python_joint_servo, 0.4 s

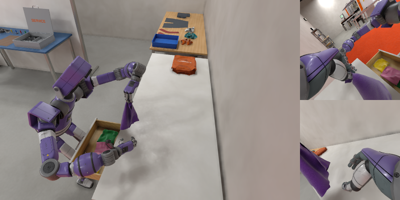R joints 98 54 -68 91 -52 46 -168, 553 -88 992, -34 80 -50, 92 39 -1, 50, tips 15 14 124, 21 79 125, 4 80 125, -13 80 121. L joints 131 34 -63 72 128 -95 -47, 509 82 1183, -2 -17 -99, 18 97 -17, 0, tips 12 -43 125, 22 -49 125, 8 -55 128, -12 -47 122. Torso joints 374. Base. Camera 869 -733 1956, -19 73 -66, 96 27 2
right.servo_j([1.712, 0.940, -1.193, 1.586, -0.903, 0.796, -2.924])
right.gripper.move(0.050)
right.move_thumb(0.015, 0.014, 0.124)
right.move_index(0.021, 0.079, 0.125)
right.move_middle(0.004, 0.080, 0.125)
right.move_ring(-0.013, 0.080, 0.121)
left.servo_j([2.286, 0.587, -1.102, 1.251, 2.228, -1.652, -0.821])
left.gripper.move(0.000)
left.move_thumb(0.012, -0.043, 0.125)
left.move_index(0.022, -0.049, 0.125)
left.move_middle(0.008, -0.055, 0.128)
left.move_ring(-0.012, -0.047, 0.122)
torso.move(0.374)
base.move(0.000, 0.000, 0.000)

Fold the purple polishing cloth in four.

right.servo_j([1.693, 0.956, -1.186, 1.599, -0.898, 0.761, -2.917])
right.move_thumb(0.015, 0.015, 0.124)
right.move_ring(-0.013, 0.079, 0.121)
left.servo_j([2.301, 0.645, -1.106, 1.348, 2.138, -1.568, -0.774])
left.move_thumb(0.020, -0.080, 0.104)
left.move_index(0.018, -0.027, 0.114)
left.move_middle(0.005, -0.039, 0.120)
